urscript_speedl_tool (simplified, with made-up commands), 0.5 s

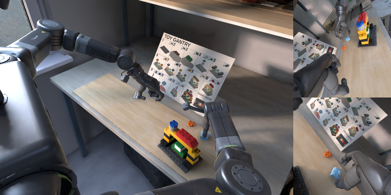R 249 649 586, 0 100 0, 38 0 92, 54, tips 14 12 124, 23 80 125, 6 81 125, -10 40 66, -21 39 59. L 17 611 725, 0 100 0, -98 0 18, 26, tips 16 -19 107, 16 -76 107, 7 -44 74, -10 -40 66, -21 -39 60. Base. Camera 705, 0 63 78, 100 0 0

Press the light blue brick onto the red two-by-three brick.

right: speedl(in_tool([-0.001, -0.002, 0.054, 0.00, 0.00, 0.00]), a=5)
right: rq_move(151)
right: set_thumb([0.001, 0.015, 0.000])
right: set_index([0.000, -0.017, 0.000])
right: set_middle([0.000, -0.016, 0.000])
right: set_ring([0.000, 0.000, 0.000])
right: set_little([0.000, 0.000, 0.000])
left: speedl(in_tool([0.000, 0.000, 0.000, 0.00, 0.00, 0.00]), a=5)
left: rq_move(187)
left: set_thumb([0.000, 0.000, 0.000])
left: set_index([0.000, 0.000, 0.000])
left: set_middle([0.000, 0.000, 0.000])
left: set_ring([0.000, 0.000, 0.000])
left: set_little([0.000, 0.000, 0.000])
set_base([0.000, 0.000, 0.000])
